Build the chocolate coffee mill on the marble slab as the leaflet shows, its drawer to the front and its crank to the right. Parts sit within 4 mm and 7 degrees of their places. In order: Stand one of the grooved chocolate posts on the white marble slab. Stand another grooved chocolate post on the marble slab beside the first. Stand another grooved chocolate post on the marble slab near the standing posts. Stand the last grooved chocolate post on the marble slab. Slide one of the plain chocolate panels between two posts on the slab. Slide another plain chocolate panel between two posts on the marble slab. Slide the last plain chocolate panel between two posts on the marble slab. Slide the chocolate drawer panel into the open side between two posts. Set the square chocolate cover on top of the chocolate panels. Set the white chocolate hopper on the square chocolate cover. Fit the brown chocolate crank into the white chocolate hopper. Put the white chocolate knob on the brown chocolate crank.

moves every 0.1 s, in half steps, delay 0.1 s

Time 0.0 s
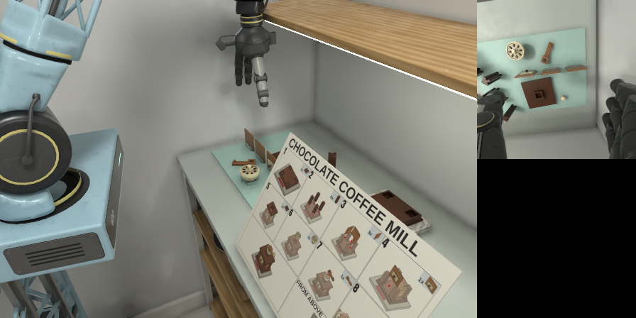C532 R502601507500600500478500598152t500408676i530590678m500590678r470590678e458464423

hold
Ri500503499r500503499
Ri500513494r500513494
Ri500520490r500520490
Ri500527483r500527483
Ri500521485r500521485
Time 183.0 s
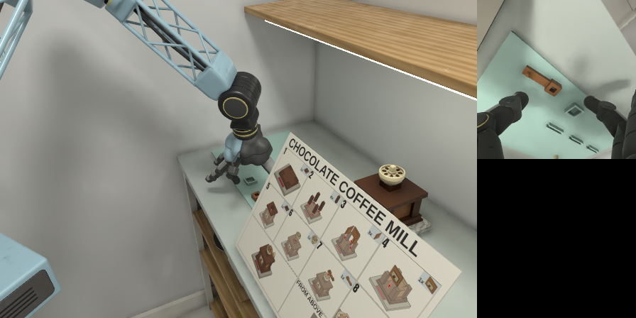C532 R497646451509597523413496549086t500444676i530619662m500554678r470625657e407497429

R499498494515530489500i500503497
R501498493516530486500i500503497
R502498495516528486500
R501498493514526487500i500505496
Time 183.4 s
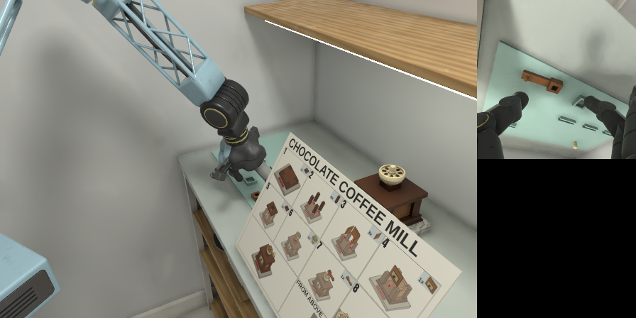C532 R497646451521593529424496565086t500444676i530616664m500554678r470625657e407493425

R503498492514522487500
R503500492511520486500i500506495e480504514
R505500491510520484500i500505496e455524547
R503500492511520482500i500504496e440538565
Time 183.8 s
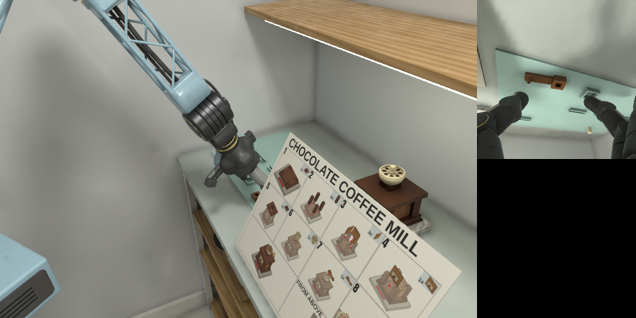C532 R498645449534588533437496577086t500444676i530620661m500554678r470625657e405491423

R506498493512520479500e443540563
R509498491512520479500e446544560
R509500491511518482500
R506500495510514482500
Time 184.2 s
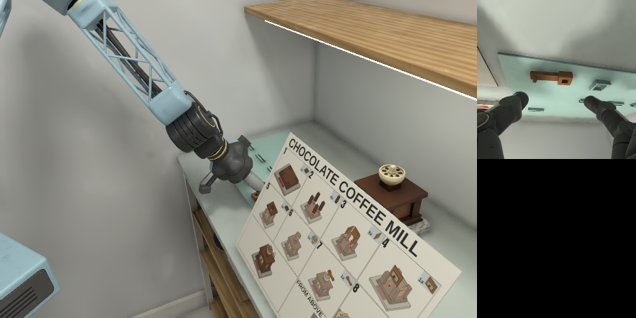C532 R500645447550580534448496585086t500444676i530624657m500554678r470625657e395498435

R505498496505508487500
hold
hold
hold
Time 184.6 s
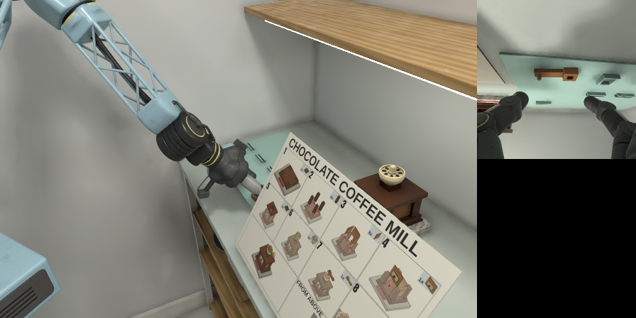C532 R501645446558574534454496589086t500444676i530624657m500554678r470625657e388505442

hold
hold
R496516495502500499500
R491530491
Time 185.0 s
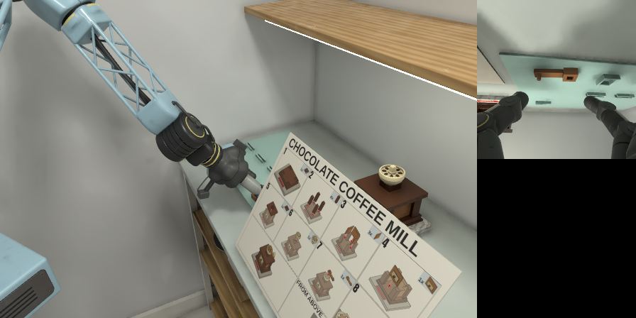C532 R501645446558574534453497588086t500444676i530624657m500554678r470625657e388505442

R491536491
R493530494
R497528497500498500500
R500526500
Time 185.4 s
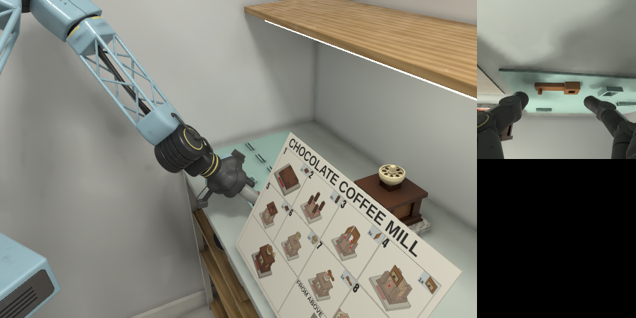C532 R499652445559573534454496588086t500444676i530624657m500554678r470625657e388512447

R500516500
R498506501
hold
hold
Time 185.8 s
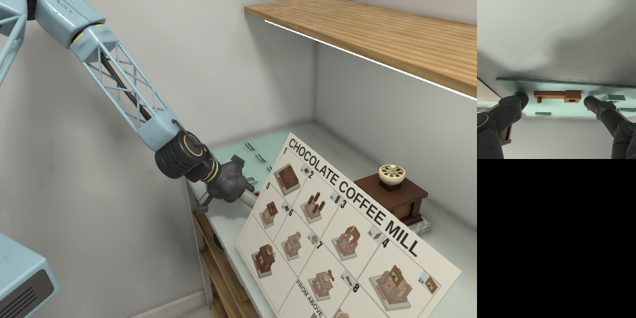C532 R499655445559573534453497588086t500444676i530624657m500554678r470625657e388515450

Rt500503500m500496500
Rt500505500m500495500
Rm500495500
Rt500505500m500495500
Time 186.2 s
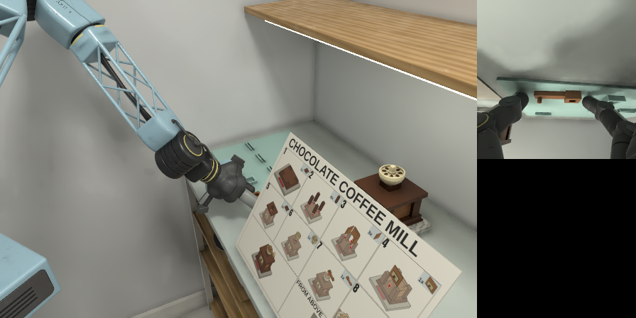C532 R499655444559573534453498588082t500445676i530624657m500550678r470625657e388515450

Rt500505500m500495500
Rm500495500
Rt500505500m500495500
Rt500505500m500495500
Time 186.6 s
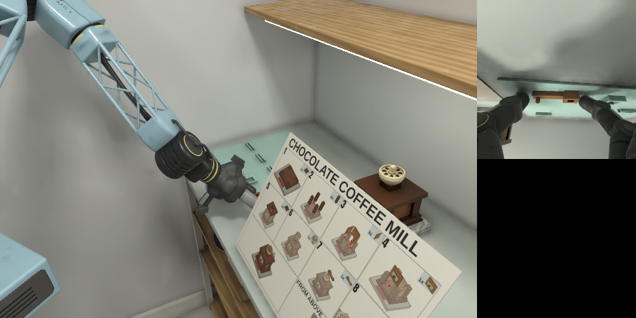C532 R499655444559573534453498588076t500446676i530624657m500545678r470625657e388516450

Rt500505500m500495500
Rt500505500m500495500
Rt500505500m500495500
Rt500501500m500499500
Rt500506500i500498502m500494499r500498502
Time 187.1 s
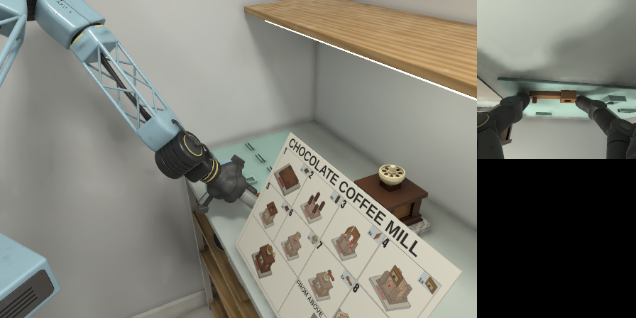C532 R499655444559573534453498588070t500446676i530624657m500539678r470625657e388515450

Rt500510499i500494505m500487497r500493506
Rt500514499i500493506m500482496r500493506
Rt500514499i500492506m500485497r500492506
Rt500515499i500492506m500484497r500492506
R501504502i500492506r500492506
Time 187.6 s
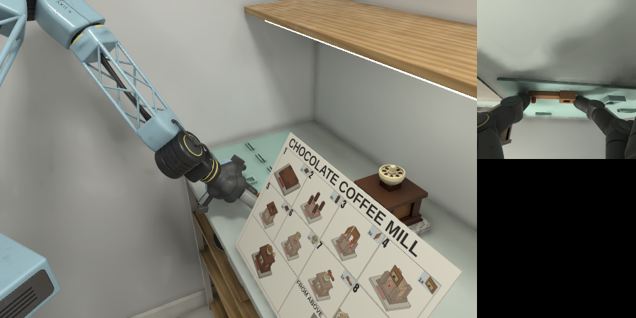C532 R499655444559573534453498588066t500447675i530617663m500537677r470617663e388515450

Ri500492505m500483496r500492505
Ri500492505r500492505
Ri500492505r500492505
R499494503i500492505r500492505
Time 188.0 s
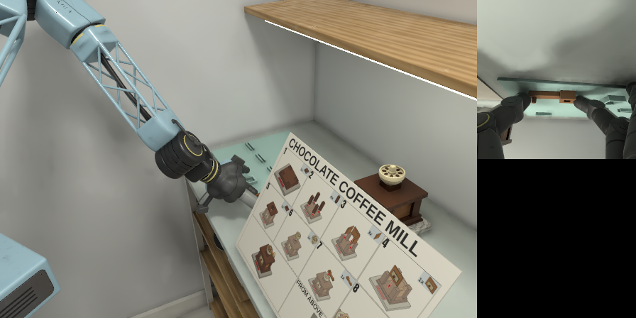C532 R499655444559573534453497588065t500448675i530608669m500537678r470607670e388515450

R501478502
R506464504i500492504r500496502
R519456507t500513499m500486497
R534452517500498500500t500511499i500496502m500490499r500498500
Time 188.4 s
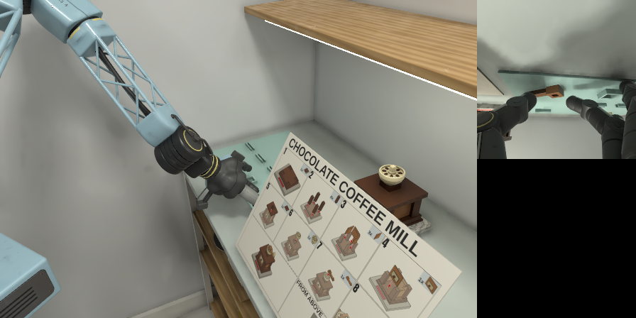C532 R499651445559573534453497588040t500459675i530600674m500523674r470600675e388511446

R555452528500496500500t500499501i500526482m500508504r500526482
R542468520500496500500t500499502m500507505
Rt500501501m500503503
R500498500t500504501
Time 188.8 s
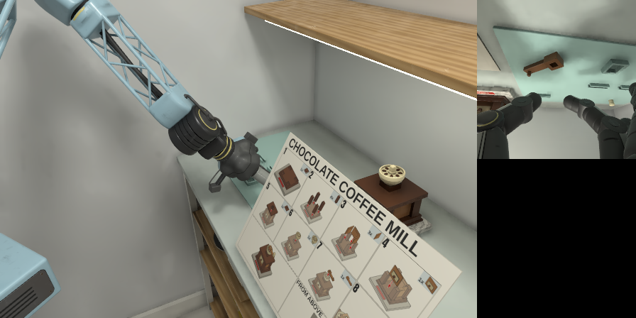C532 R508642449558573536451497587036t500464675i530617663m500523677r470618663e393503439

Rt500505500m500495500
Rt500505500m500496500
Rt500505500m500496500
Rt500505500m500496500
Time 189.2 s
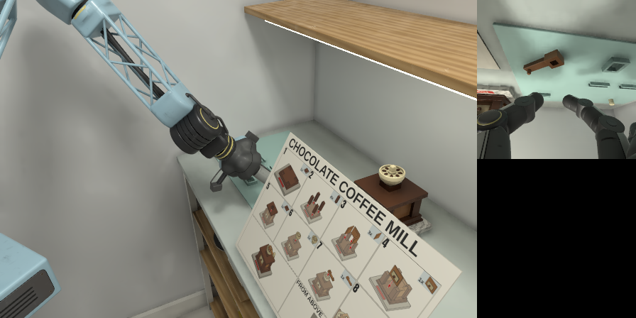C532 R508641449558573536451497587027t500468676i530624657m500519678r470624657e393503439

R500500500t500505500m500496500
Rt500505500m500496500
Rt500505500m500496500
Rt500505500m500496500
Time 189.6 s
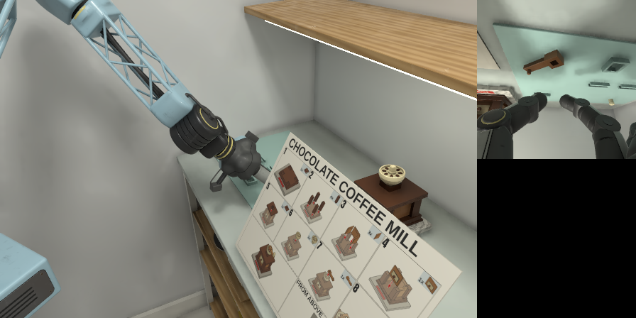C532 R508641449558573536451497587017t500474676i530624657m500514678r470624657e393503439

Rt500505500m500495500
Rt500505500m500495500
Rt500505500m500496500
Rt500505500
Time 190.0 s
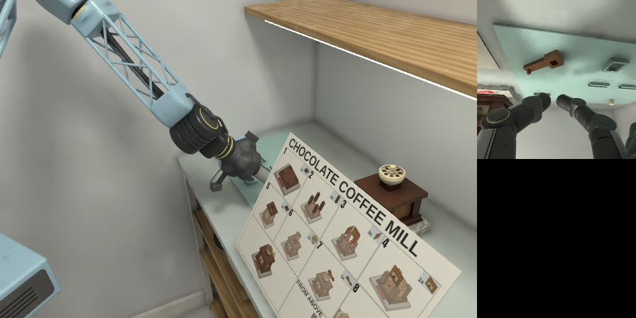C532 R508641449558573536451497587006t500480676i530624657m500509678r470624657e393503439

Rm500505500
R502502499501500506500t500498500m500510500
R505506498500498515500t500494500m500512500
R507508497502500523500t500490500m500512500e564462442
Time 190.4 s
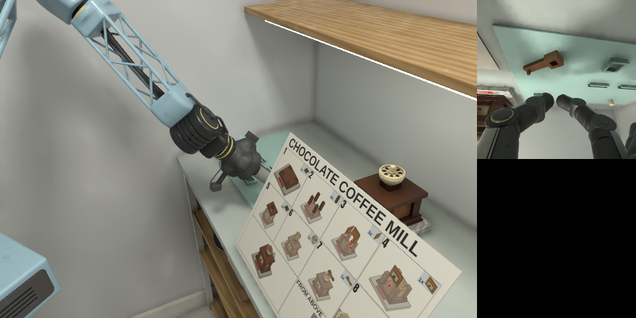C532 R508642449557574536451496587005t500484676i530624657m500512678r470624657e395502438

R508508498502502528500t500489500m500512500e567464439
R505508498500506529500t500490500m500510500e564466438
R505506496497510528500e561468437
R503504497496512524500
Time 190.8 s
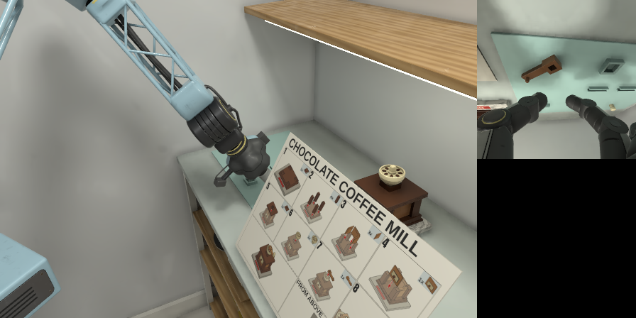C532 R509644449544583535454487588030t500472676i530624657m500526678r470624657e407495427

R500502500496512520500
R500502500495514518500
R498502496495516518500
R497502497496518515500
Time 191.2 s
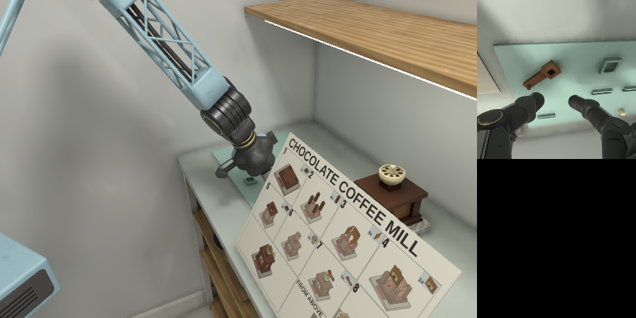C532 R510644448534590528466484593036t500469676i530624657m500529678r470624657e414491419

R495500498495518513500
R495500498492520512500
R495498498492520512500
R496500500494520511500
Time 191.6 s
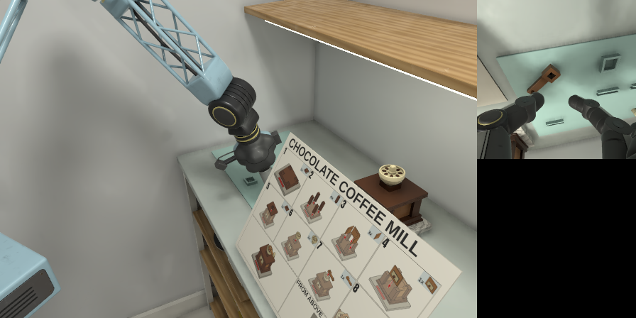C532 R508644447528594520481485597037t500469676i530624657m500529678r470624657e409496427

R497498497494522511500
R497500497494522511500
R496500500494520511500
R497500499496520511500
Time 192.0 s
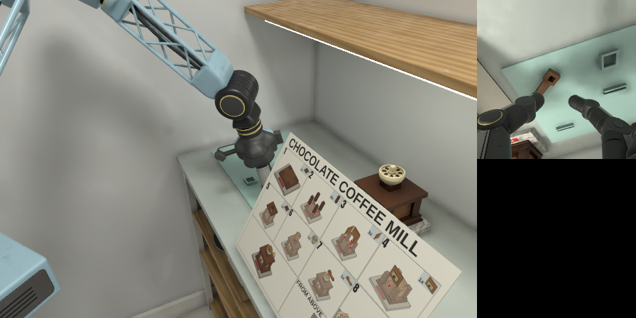C532 R508644447523596514495487599037t500469676i530624657m500529678r470624657e405500433

R496498500496520511500
R495498498497520512500
R497498497497522512500
R497500497497522512500
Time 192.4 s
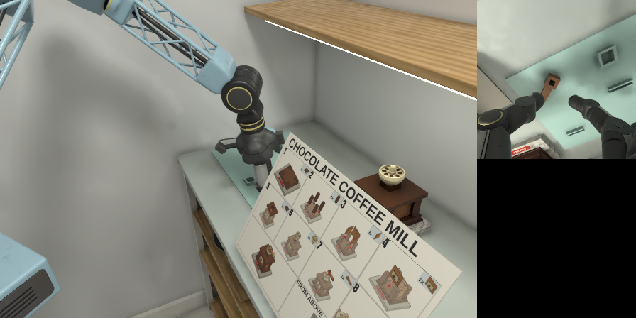C532 R506644447517598508511490599037t500469676i530624657m500529678r470624657e402505439

R497500497499520512500
R497500497500520513500
R498498496500522513500
R497498497501522513500
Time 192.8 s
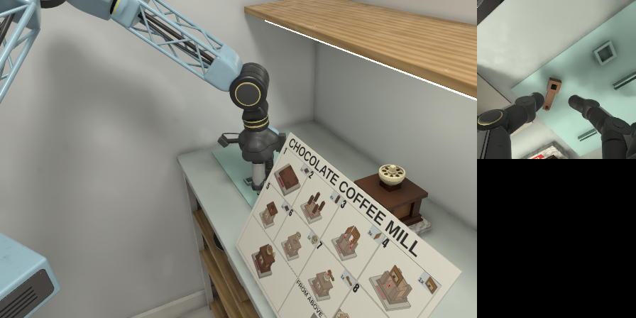C532 R505644446509599505527493596037t500469676i530624657m500529678r470624657e403509442

R494500496501522513500
R497500497501520513500
R497500499501518511500e518506496
R499500498502516508500
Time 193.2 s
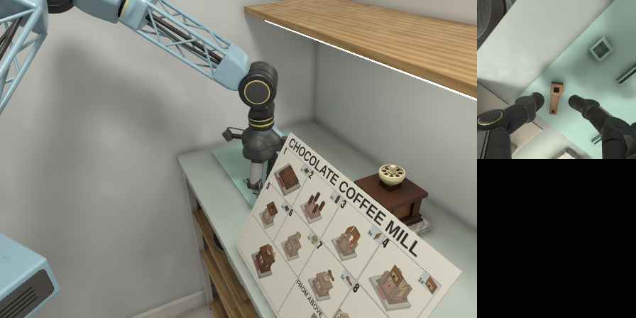C532 R504644445501600505542495591037t500469676i530624657m500529678r470624657e406512443

R498498496
R499500498501502502500
hold
hold
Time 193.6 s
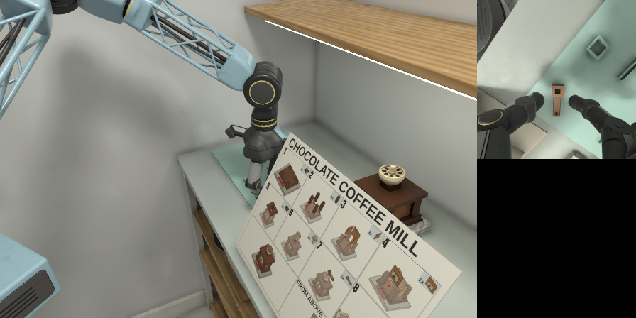C532 R504644445497600506549496587037t500469676i530624657m500529678r470624657e407512442

hold
hold
R501500502
R499500503
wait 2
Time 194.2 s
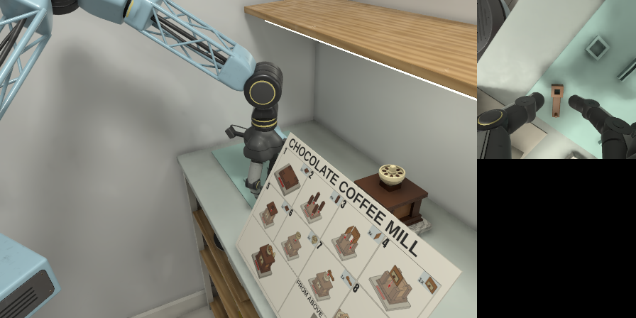C532 R504644445497600506549497587037t500469676i530624657m500529678r470624657e408512442

hold
R503514501
R503528501
R501538502
R501536502
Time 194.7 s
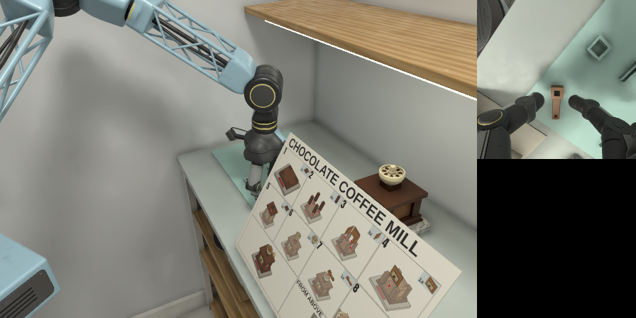C532 R504648446497600505549497587037t500469676i530624657m500529678r470624657e409515444

R500530500
R500522500
R500512500
hold
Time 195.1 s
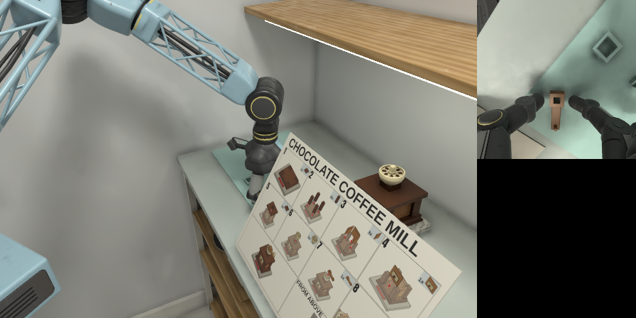C532 R504654446497600505549497587037t500469676i530624657m500529678r470624657e411518445

hold
Rt500502500m500499500
Rt500505500m500495500
hold
Rt500505500m500495500
Rt500505500m500495500
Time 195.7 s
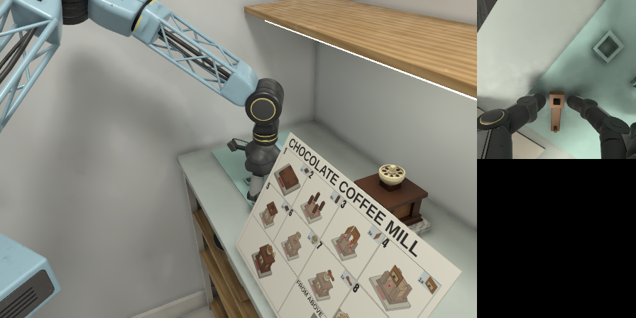C532 R504654446497600506549497587030t500472676i530624657m500525678r470624657e411518445

Rt500505500m500496500
Rt500505500m500495500
Rt500501500m500499500
Rt500504499i500498502m500493498r500498501
Rt500508497i500495504m500487495r500494505
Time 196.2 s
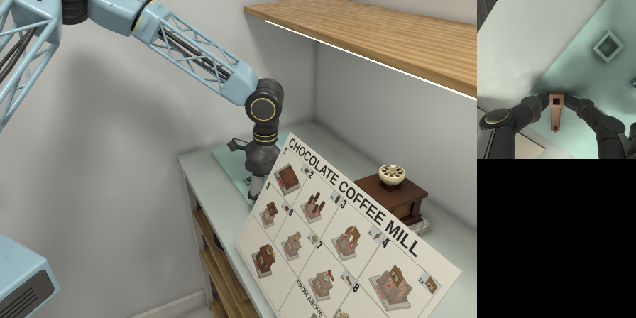C532 R504654446497600506549497587021t500477676i530624657m500521678r470624657e411518445

Rt500511496i500493506m500482493r500493506
Ri500492506m500484494r500492506
Rt500512496i500492506m500483494r500492506
Ri500492506r500492506
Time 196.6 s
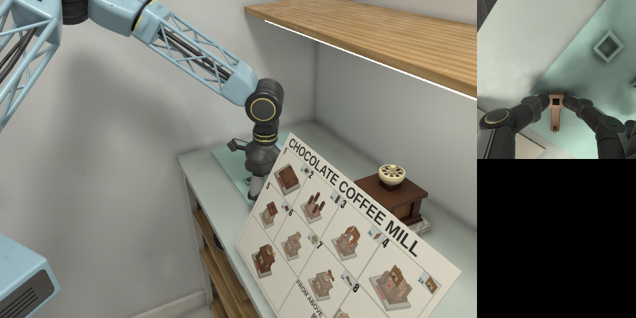C532 R504654446497600506549497587018t500478676i530618663m500519677r470617663e411518445

Ri500492505r500492505
R500498500i500492505r500492505
R500480500500504500500i500492505r500492505
R497464503500508500500i500492505r500492505
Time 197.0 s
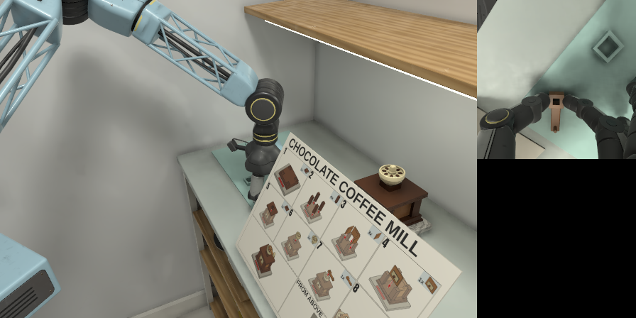C532 R504654446497600506549497587018t500478676i530606670m500520678r470606671e410517445

R491464519500514500500i500492504r500493504
R483476541500522500500i500493504r500496502
R474488563500528500500
R466496575500532500500i500496502r500498500
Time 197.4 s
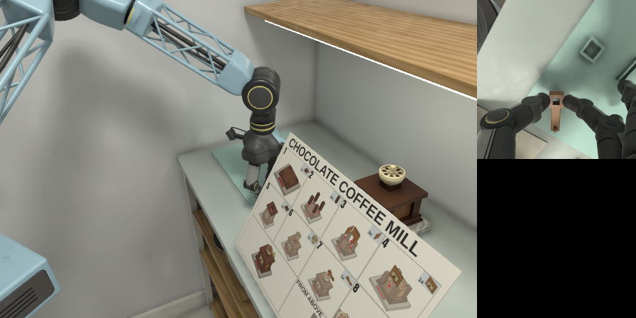C532 R502647451498600506560496580018t500478676i530597675m500520678r470598675e403517447

R464500580498532501500
R466500579500532500500i500499500r500497501e454520525
R470500573500530500500e461518520
R474504563500526500500e466518518
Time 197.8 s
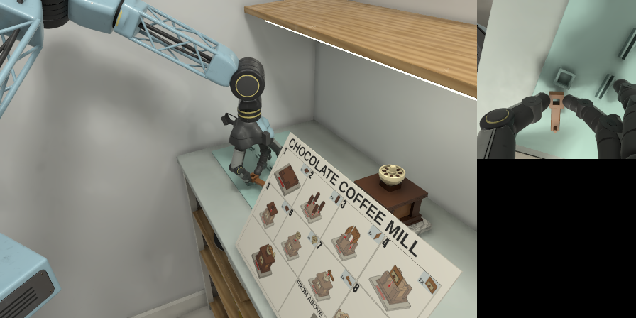C532 R495647466499600506575497566018t500478676i530594677m500520678r470596675e395520451

R481516544500518500500
R488524523
R497524508502502499500
R501516502
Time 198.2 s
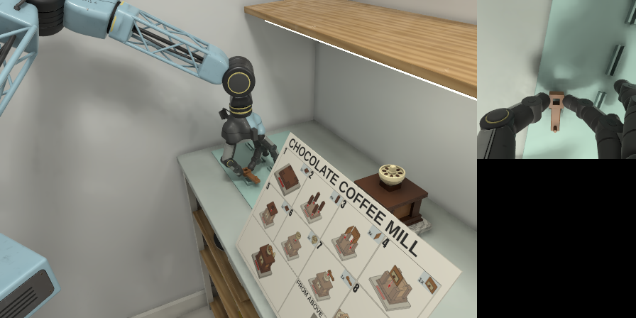C532 R491650476500600505583497555018t500478676i530595676m500520678r470595676e390525455

R500508500
hold
hold
hold
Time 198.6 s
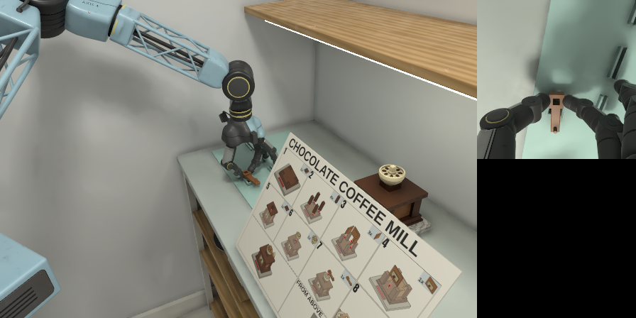C532 R491652476500600506583496555018t500478676i530595676m500520678r470595676e391526455

R499500498t500508497m500487495
Rt500503499m500495499
Rt500499500m500501500
hold
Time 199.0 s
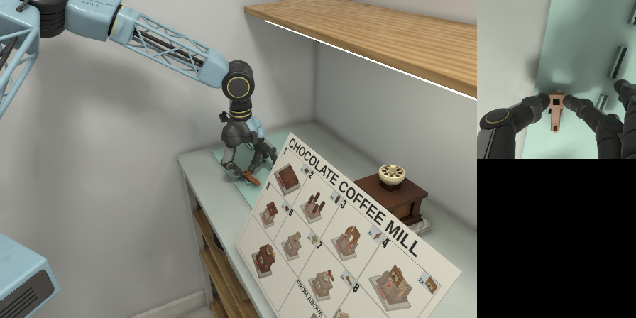C532 R491652476500600506583496555019t500478676i530595676m500520678r470595676e391525455

Rt500499500
Rt500499500m500500499
Rt500497500m500502500
Rt500492500i500510495m500507500r500510495
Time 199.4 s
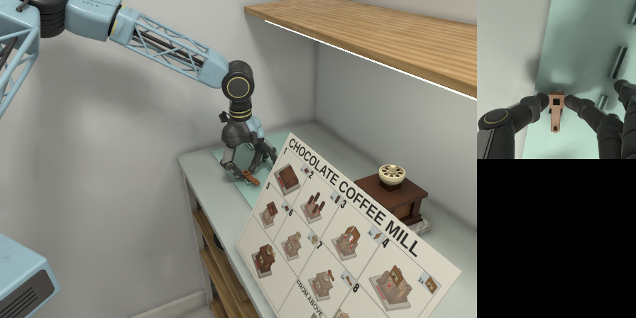C532 R491652476500600506583496555022t500476676i530595676m500522678r470595676e391525455

Rt500492500i500517491m500508500r500519489
Rt500495500i500517490m500505500r500520488
Ri500516489r500518488
Ri500514490r500511492
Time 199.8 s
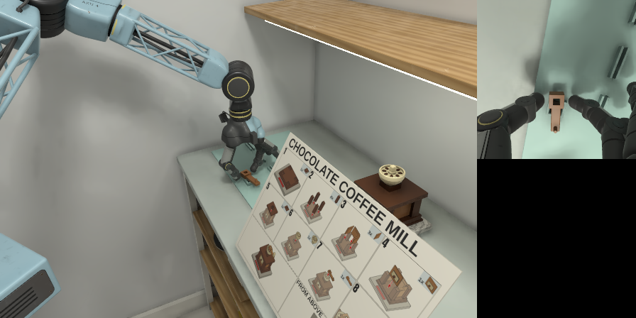C532 R491652476500600506583496555037t500469676i530612667m500529678r470614665e391525455

Ri500510492r500507494
Rr500504496
Ri500503498
hold
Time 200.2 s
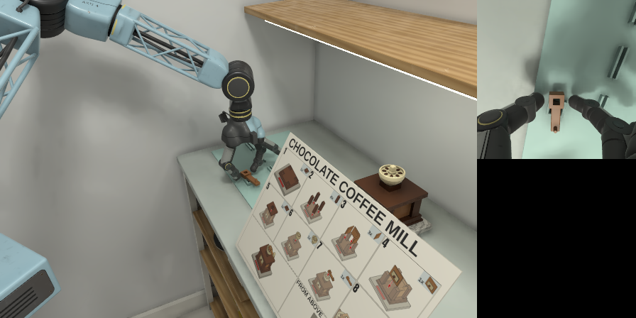C532 R491652476500600506583496555037t500469676i530623658m500529678r470623658e391525455

hold
R500484500500494500500t500496500m500504500
R500468500500486500500t500493500i500502498m500507500
R502464499500478500500t500490500m500510500
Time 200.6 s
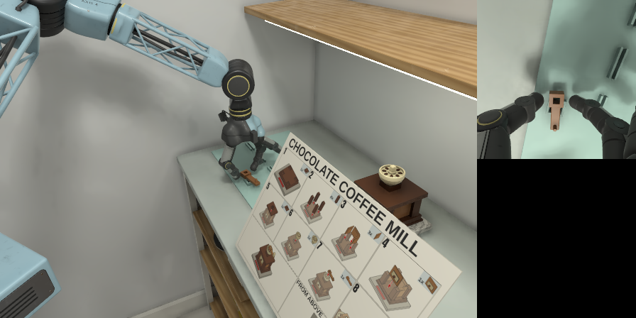C532 R491650476500600506582496557040t500467676i530623659m500531678r470624657e390525455

R501474497499476498500t500489500m500511500
R501488493499472494500t500488500m500511500
R500494491500468491500t500488500m500511500
R499498489499466489500t500488500m500511500
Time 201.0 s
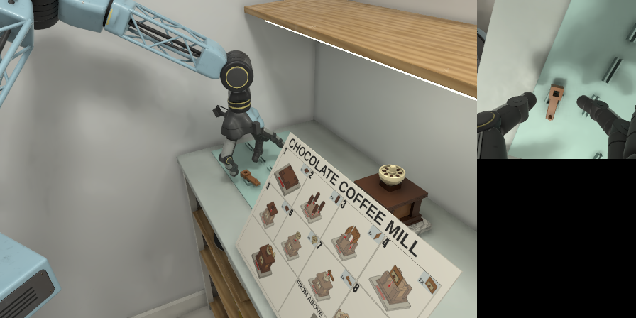C532 R491645475502600506569494572066t500455676i530623659m500544678r470624657e390520452

R499502489501466488500
R498502492502466490500
R501500488502466490500
R502500490502468490500
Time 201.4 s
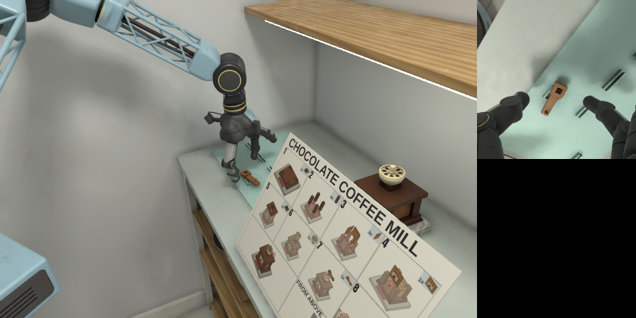C532 R491645473508599509548489587084t500445676i530623659m500553678r470624657e388516450

R499500489504468489500e511466475
R500500491505468491500
R501500488505468491500
R499500489505468491500
